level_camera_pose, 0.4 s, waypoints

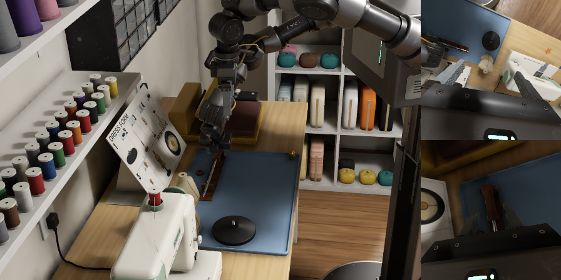R -29 1098 1840, 2 84 54, 98 10 -19, 52. L 16 703 1446, 0 100 0, -9 0 -100, 110. Base. Camera 1167, -2 50 87, 100 5 0
R493775710502584554598510481052 L504676611500600500491500400110 B500500500

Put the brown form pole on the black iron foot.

R493782715502584554598510481052
